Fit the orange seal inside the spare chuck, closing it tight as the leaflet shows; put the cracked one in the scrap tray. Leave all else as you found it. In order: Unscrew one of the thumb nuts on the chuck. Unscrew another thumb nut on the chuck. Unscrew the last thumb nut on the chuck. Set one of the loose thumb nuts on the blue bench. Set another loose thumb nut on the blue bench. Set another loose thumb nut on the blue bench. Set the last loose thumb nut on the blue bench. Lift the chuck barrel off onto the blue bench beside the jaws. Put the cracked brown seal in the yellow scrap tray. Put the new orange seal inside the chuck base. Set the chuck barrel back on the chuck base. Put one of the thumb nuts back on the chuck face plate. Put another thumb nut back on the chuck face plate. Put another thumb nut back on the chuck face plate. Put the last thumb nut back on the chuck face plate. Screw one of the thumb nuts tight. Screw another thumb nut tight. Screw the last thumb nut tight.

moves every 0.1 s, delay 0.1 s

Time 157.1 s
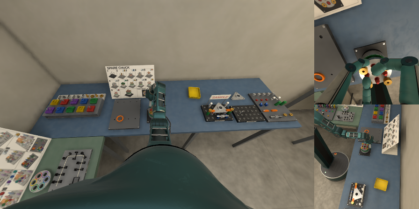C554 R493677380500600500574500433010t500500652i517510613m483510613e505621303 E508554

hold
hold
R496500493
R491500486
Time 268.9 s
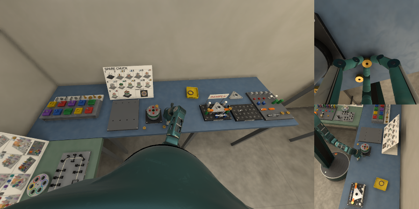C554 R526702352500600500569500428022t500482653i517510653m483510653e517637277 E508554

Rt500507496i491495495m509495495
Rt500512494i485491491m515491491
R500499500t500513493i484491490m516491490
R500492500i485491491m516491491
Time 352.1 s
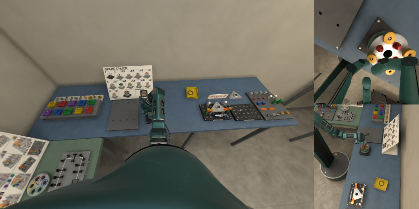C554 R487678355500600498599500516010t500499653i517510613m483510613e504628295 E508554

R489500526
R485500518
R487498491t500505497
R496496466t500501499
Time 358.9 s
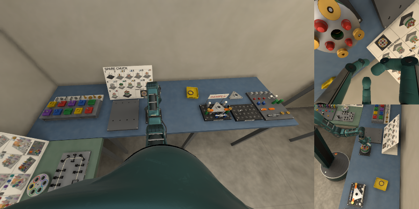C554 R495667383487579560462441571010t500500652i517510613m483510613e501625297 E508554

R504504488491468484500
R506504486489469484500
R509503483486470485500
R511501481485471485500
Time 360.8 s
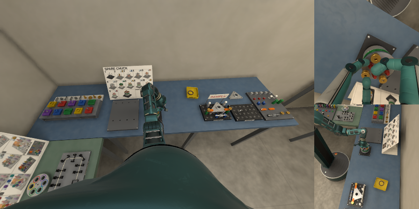C554 R507677365500600500400500502010t500500652i517510613m483510613e498623299 E508554

hold
hold
R497500493
R494501487
R496501485
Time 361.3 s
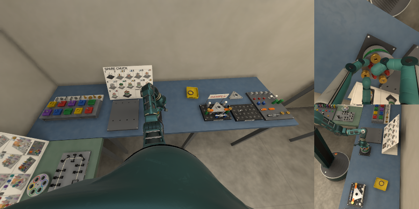C554 R506677364500600500400500502010t500500652i517510613m483510613e497624298 E508554

R499501485
R497502484t500505498
R494501484
R498500482t500507497
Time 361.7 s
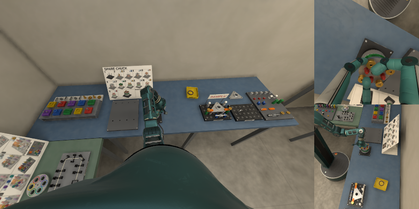C554 R505677358500600501400500502013t500494655i517510613m483510613e497628293 E508554

R506499484t500509496
R517499505
R520499527t500500499
R505499532t500498501
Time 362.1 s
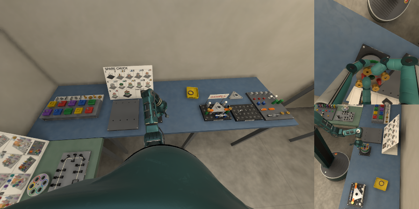C554 R509677355500600501400500502011t500502652i517510613m483510613e500630290 E508554

R486500523
R481501505
R486501490
R495501485
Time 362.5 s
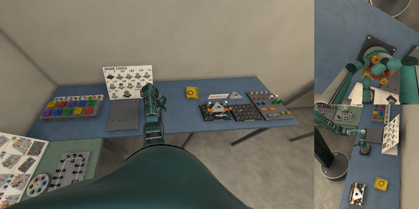C554 R506677363500600500400500502010t500500653i517510613m483510613e497624298 E508554

R500501484
R498502483t500505497
R494501484
R498500482t500508496
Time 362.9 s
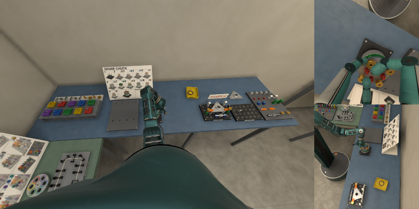C554 R505677358500600501400500502013t500495655i517510613m483510613e496628293 E508554

R506499483t500509495
R517499504
R520499527t500499500
R505499532t500497502
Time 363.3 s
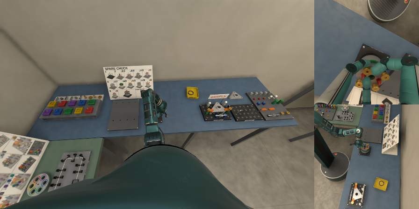C554 R509677355500600501400500502012t500503651i517510613m483510613e500630290 E508554

R486501523
R481501506
R486501490
R495501484
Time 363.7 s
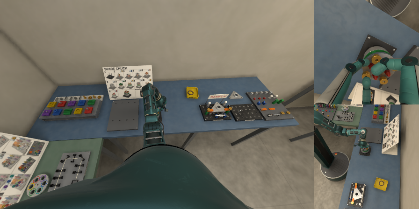C554 R506677363500600500400500501010t500500653i517510613m483510613e497624298 E508554

R500501484
R498502483t500506497
R495501484
R498500482t500508496
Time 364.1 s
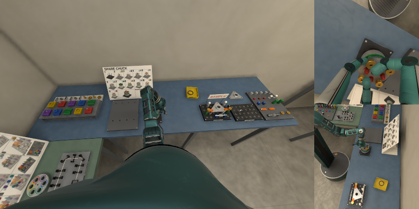C554 R505677358500600501400500502014t500494655i517510613m483510613e496628293 E508554

R506499483t500509495
R517499504t500505497
R520499527t500499500
R505499532t500497502
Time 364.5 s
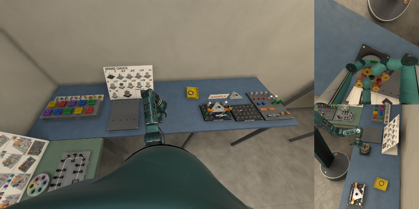C554 R509677355500600501400500502012t500503651i517510613m483510613e500630290 E508554

R486500524
R481501506
R486501490
R495501484
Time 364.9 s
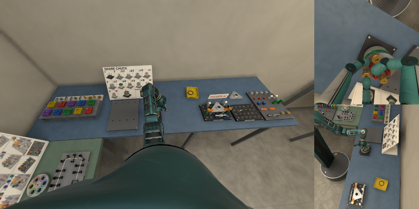C554 R506677363500600500400500501010t500500653i517510613m483510613e497623298 E508554

R500501484
R498502483t500506497
R495502484
R498500482t500508496
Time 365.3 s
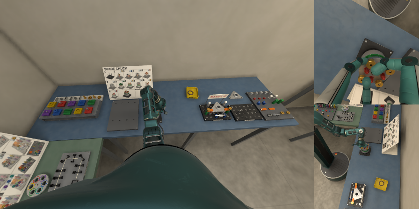C554 R505677358500600501400500502013t500494655i517510613m483510613e496628293 E508554

R505499483t500509495
R516498504t500505497
R521499526t500499501
R506500532
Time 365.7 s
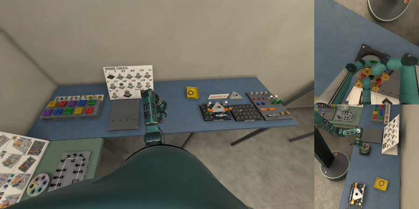C554 R509677355500600501400500502012t500503651i517510613m483510613e500630290 E508554

R487501525
R484500513t500499500
Rt500499500
R498499499
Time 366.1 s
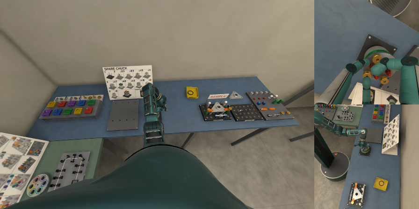C554 R507677364500600500400500501010t500501652i517510613m483510613e497623299 E508554

hold
R501500499
R498501493
R494502486
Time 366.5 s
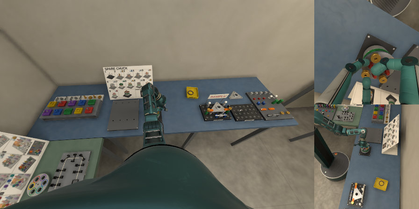C554 R506677365500600500400500502010t500500652i517510613m483510613e497623300 E508554

R495502485
R498501485
R496502484t500505498
R495502485
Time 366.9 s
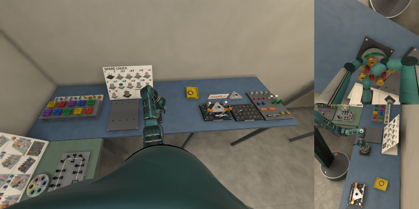C554 R506677360500600501400500502013t500495655i517510613m483510613e497627294 E508554

R499500483t500507497
R507499484t500509496
R517499504t500505498
R520499526t500500499
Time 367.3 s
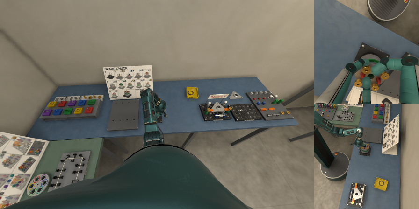C554 R507677353500600501400500501010t500501652i517510613m483510613e499631289 E508554

R505499532t500498501
R486501524
R480501505
R485501489
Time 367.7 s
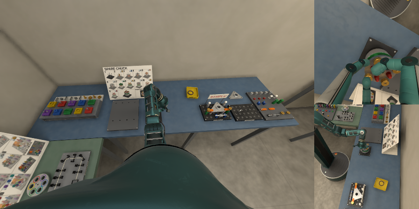C554 R508677363500600500400500502010t500501652i517510613m483510613e498624298 E508554

R494501484
R499501484
R498502484
R495502485t500507496
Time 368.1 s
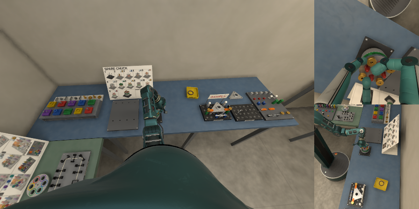C554 R506677360500600501400500502014t500494656i517510613m483510613e497627294 E508554

R498500482t500508496
R506499483t500509495
R517499504
R521499526t500499500
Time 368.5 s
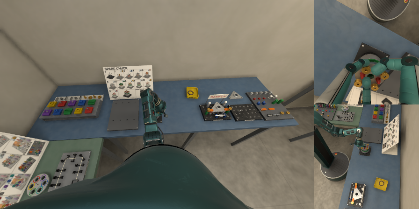C554 R507677353500600501400500501011t500502652i517510613m483510613e499631289 E508554

R506499532t500497502
R486501523
R480501505
R485501489
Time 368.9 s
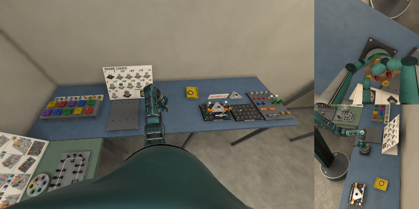C554 R508677363500600500400500502010t500500653i517510613m483510613e497624298 E508554

R494501484
R499501484
R498502484t500506497
R495502485t500508496
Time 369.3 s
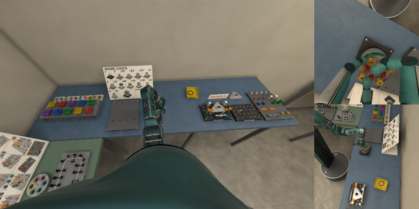C554 R506677360500600501400500502014t500494656i517510613m483510613e497627294 E508554

R499500483t500509495
R506499483t500510495
R517498504
R521499526t500499501
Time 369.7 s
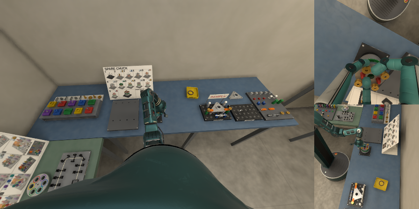C554 R507677353500600501400500501011t500502651i517510613m483510613e499631289 E508554

R506500532t500497502
R486501523t500497502
R480501505
R485501489t500499500
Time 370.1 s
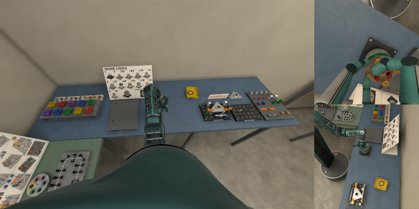C554 R508677363500600500400500502010t500501652i517510613m483510613e497624298 E508554

R494500484
R499501484
R498502484t500506497
R495501485
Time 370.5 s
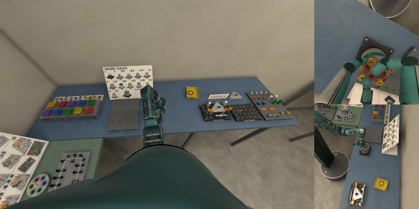C554 R506677360500600501400500502014t500494655i517510613m483510613e497627294 E508554

R499500483t500508496
R507499483t500509496
R517498503t500506497
R520498526t500500501
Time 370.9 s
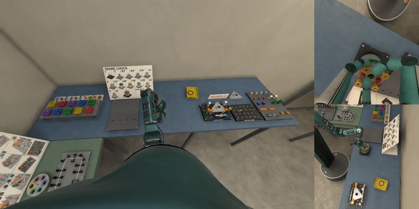C554 R507677353500600501400500501010t500501652i517510613m483510613e499631289 E508554

R505500532t500498501
R486501525
R484500513
R492499503t500499500
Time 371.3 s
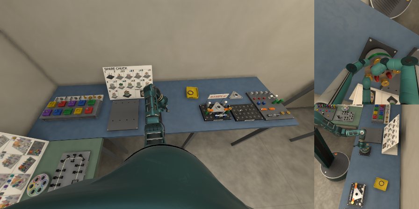C554 R508677363500600500400500502010t500501652i517510613m483510613e497624298 E508554

hold
hold
hold
hold
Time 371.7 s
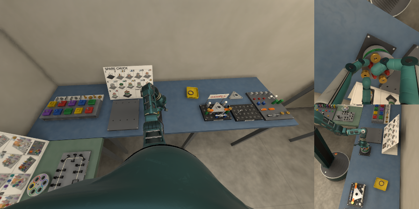C554 R507677365500600500400500502010t500500652i517510613m483510613e498623300 E508554

R500501501
hold
R500500500
hold
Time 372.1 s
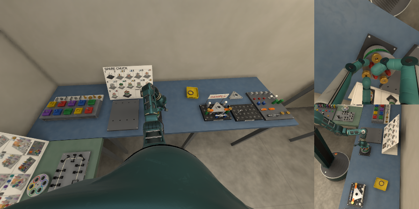C554 R507677365500600500400500502010t500500652i517510613m483510613e498623299 E508554

hold
R496501493
R493501486
R495501484
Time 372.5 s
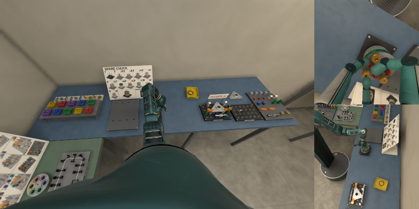C554 R506677364500600500400500502010t500500652i517510613m483510613e497623298 E508554

R498501485
R497502485t500505498
R495502485
R499500483t500507497
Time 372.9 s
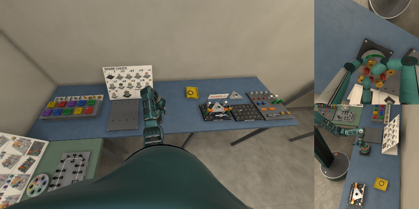C554 R505678358500600501400500502014t500494655i517510613m483510613e497628293 E508554

R506499483t500508496
R516498504t500505497
R520498526t500501500
R505500532t500498501
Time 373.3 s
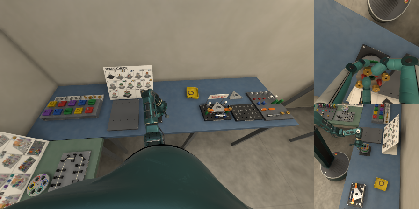C554 R509677355500600501400500502011t500502651i517510613m483510613e500630290 E508554

R486501523
R481501506500500500500
R486501490
R494501484
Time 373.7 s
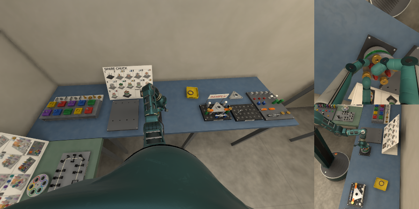C554 R506678363500600500400500502010t500500652i517510613m483510613e497623298 E508554

R499501484
R498502484
R495501485t500506497
R498500483t500507497
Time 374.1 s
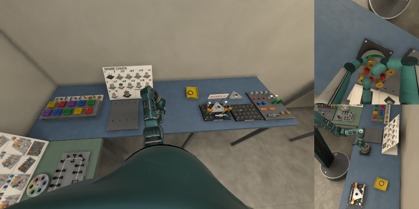C554 R505678358500600500400500502013t500495655i517510613m483510613e496628293 E508554

R506499483t500508496
R517498504t500506497
R521498526t500501500
R506500532t500498501
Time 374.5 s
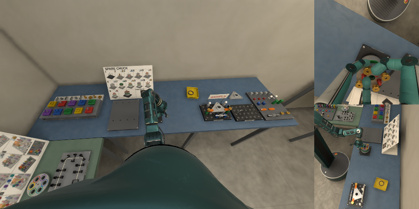C554 R509677355500600500400500502011t500502651i517510613m483510613e500630291 E508554

R486501523
R480501505
R485501490
R494501484
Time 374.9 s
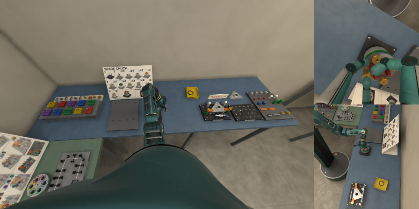C554 R506678363500600499400500502010t500500652i517510613m483510613e497623298 E508554

R500501484
R498502484
R495501485t500506497
R499500483t500507497
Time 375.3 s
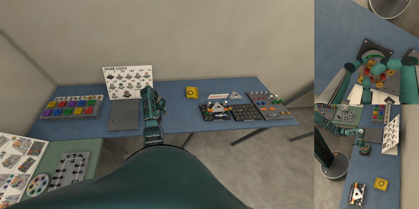C554 R505678358500600500400500502013t500494655i517510613m483510613e496628293 E508554

R506500483t500508496
R517499504t500506497
R521498526t500501500
R505499531t500498501
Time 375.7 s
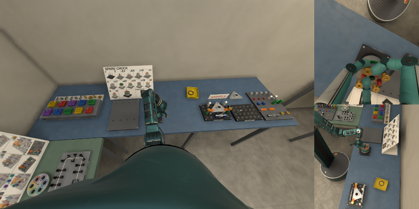C554 R509678355500600500400500502011t500502651i517510613m483510613e500630291 E508554

R486501523
R480501506
R485500490
R494500484
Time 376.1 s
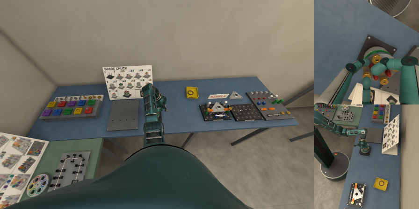C554 R506678363500600499400500502010t500500652i517510613m483510613e497623298 E508554

R500501484
R499502484
R495502485t500506497
R498500483t500507497
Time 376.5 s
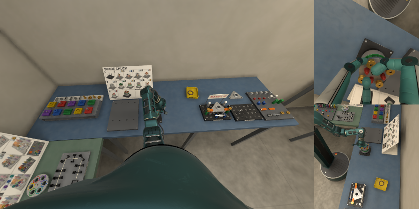C554 R505678358500600500400500502013t500495655i517510613m483510613e496627293 E508554

R506499482t500508496
R517498503t500506497
R521499526t500501500
R506500532t500498501
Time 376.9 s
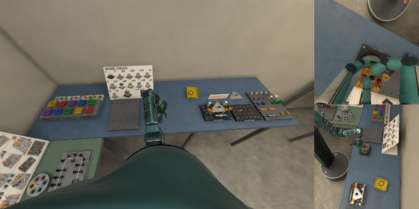C554 R509677355500600500400500502011t500502651i517510613m483510613e500630291 E508554

R486501525
R483500513
hold
hold
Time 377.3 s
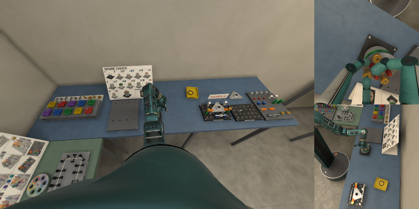C554 R507678364500600499400500502010t500500652i517510613m483510613e497622299 E508554

hold
hold
hold
R496502493
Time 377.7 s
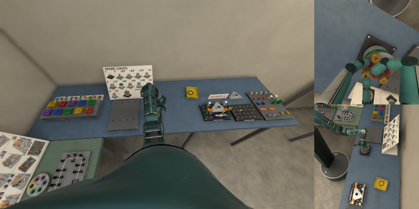C554 R507677365500600500400500502010t500500652i517510613m483510613e497623300 E508554

R492502486
R495501484
R499501485
R497501485t500505498
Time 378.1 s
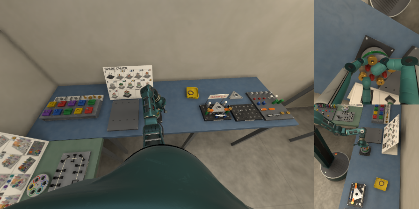C554 R506678361500600501400500502013t500496655i517510613m483510613e497626295 E508554

R495501485t500506497
R499500483t500507497
R506500484t500509496
R516499504t500505498
